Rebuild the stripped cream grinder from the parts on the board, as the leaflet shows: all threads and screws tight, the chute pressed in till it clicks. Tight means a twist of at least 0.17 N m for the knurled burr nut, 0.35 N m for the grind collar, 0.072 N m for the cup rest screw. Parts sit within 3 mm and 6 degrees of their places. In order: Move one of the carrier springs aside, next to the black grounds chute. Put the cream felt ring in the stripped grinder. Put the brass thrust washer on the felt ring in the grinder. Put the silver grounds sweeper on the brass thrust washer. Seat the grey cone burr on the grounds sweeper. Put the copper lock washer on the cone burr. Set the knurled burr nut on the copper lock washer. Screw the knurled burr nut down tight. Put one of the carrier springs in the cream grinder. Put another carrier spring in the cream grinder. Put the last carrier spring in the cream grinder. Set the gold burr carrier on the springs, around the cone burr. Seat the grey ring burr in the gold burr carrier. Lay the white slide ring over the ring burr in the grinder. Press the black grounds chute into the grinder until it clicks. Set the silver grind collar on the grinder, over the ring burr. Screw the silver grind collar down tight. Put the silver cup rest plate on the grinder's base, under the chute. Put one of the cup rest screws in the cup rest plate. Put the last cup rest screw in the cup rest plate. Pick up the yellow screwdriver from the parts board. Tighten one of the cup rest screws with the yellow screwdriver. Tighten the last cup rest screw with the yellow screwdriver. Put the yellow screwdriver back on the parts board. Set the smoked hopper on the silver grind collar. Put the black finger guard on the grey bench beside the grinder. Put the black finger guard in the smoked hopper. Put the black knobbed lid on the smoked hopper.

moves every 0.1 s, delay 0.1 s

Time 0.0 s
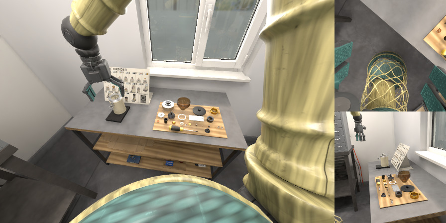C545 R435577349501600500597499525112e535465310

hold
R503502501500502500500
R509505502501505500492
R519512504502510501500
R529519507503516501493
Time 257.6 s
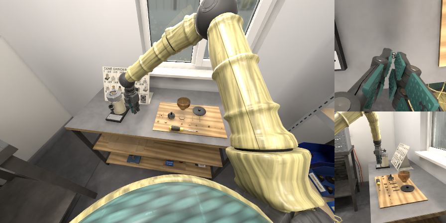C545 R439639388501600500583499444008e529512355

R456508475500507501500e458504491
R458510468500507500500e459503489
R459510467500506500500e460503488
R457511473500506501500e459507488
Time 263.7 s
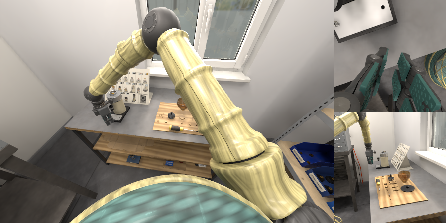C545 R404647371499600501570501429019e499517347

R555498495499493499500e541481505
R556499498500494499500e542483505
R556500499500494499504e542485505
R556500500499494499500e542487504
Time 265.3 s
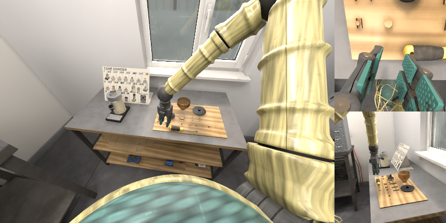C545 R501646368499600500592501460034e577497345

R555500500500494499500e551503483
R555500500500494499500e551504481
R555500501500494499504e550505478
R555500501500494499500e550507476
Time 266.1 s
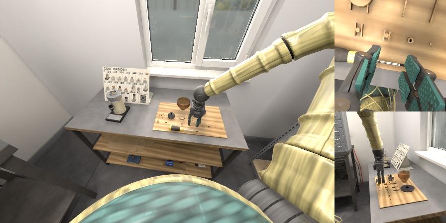C545 R548646367499600500597501477041e623503325

R552507501501494498500e537514472
R545512500500497499500e528513479
R534513501500498499500e518511487
R522512502e509507495
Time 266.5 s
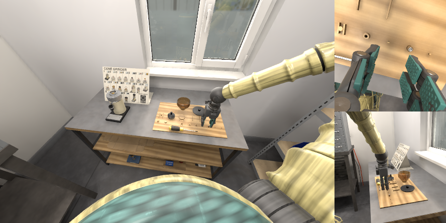C545 R572650367498600500599502486045e642511311

R512508501e502503500
Re499500502
hold
hold
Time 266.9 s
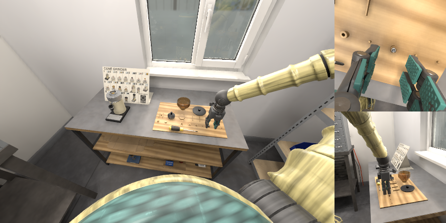C545 R576653367499600500599501486045e643512311

hold
R500505500500501500480
R500510500500500500476
R500513500e498507508
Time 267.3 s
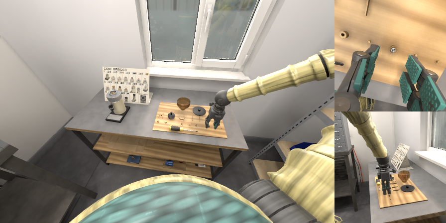C545 R577654367500600500599501486042e643512312

R499512501e498507508
R499509500e497505507
R499505500e499503504
Re500502501
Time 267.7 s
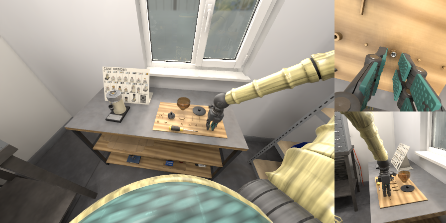C545 R576659367500600500599500486021e642515315

hold
R500499500500501500486
hold
hold
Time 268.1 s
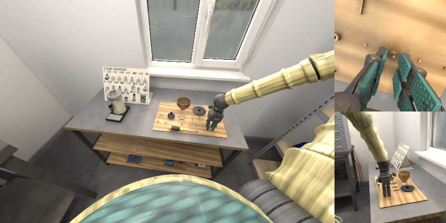C545 R577659368500600500599500486017e642514315

hold
hold
R500496500
R500492500
R499487499
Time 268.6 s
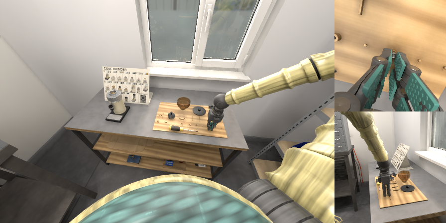C545 R577659368500600500599501486008e642514315

R499484499e503494491
R499486500e503496492
R500491500e501497495
R500495500e500498497
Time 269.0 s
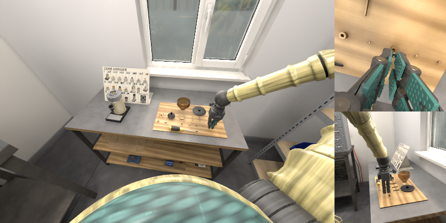C545 R576653368499600500599501486008e643511311

Re500499499
hold
hold
R496494500
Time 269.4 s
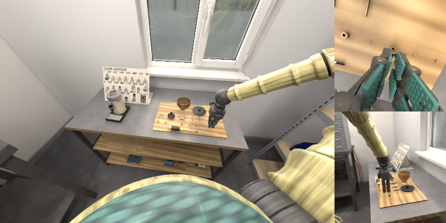C545 R577652368500600500599500486008e643511311

R490488500
R477481501500498499500e489490505
R464478503500497500500e482488511
R453484504500496500500e471488522
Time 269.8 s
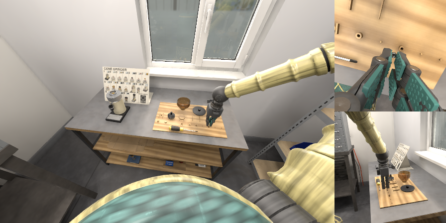C545 R569646368500600500599500487008e640509311

R447493504500494500500e464490531
R445498505500493500500e459492535
R444499505500493501500e457494534
R443499504500493501500e456496532
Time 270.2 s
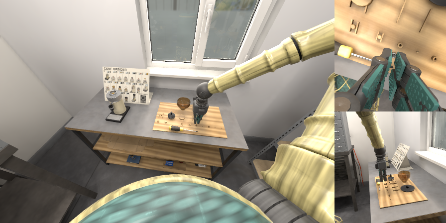C545 R544643370501600500600499497008e620503327

R443499504500493501500e456498529
R444500504500493501500e455499527
R444500505500493501500e455500525
R444500505500494501500e455502523
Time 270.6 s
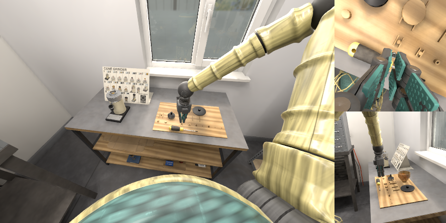C545 R523643372501600500600499507008e605501337

R443500505500494501500e455503522
R443500505500493501500e455505520
R444499505500493501500e456506518
R444499505500493501500e457507516
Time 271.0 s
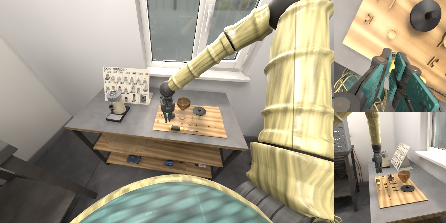C545 R498643375501600500599499516008e584502347

R444499505500493501500e457508514
R444500504500493501500e457510513
R444500504501493501500e458512512
R444501503501493501500e457512510
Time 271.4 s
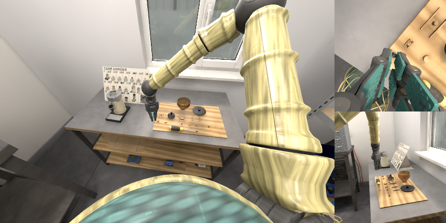C545 R471643377501600500596499528008e560507355

R444502501500493501500e456513508
R444502500500494500500e456513507
R444502498501494500500e456514505
R444504496501493501500e456515504
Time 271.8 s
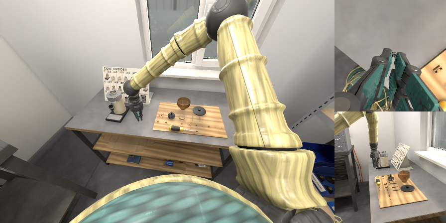C545 R450644377501600499593499536008e545511357

R445505495500493501500e457516502
R447505496500494501500e458517501
R450506498501494501500e461519500
R459506502501496501500e468518500
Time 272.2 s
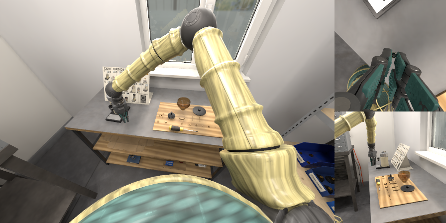C545 R426646375501600499589500545008e526519359

R468507505500498500500e475517500
R474507509e479515500
R476508510e481516501
R477508511501500501500
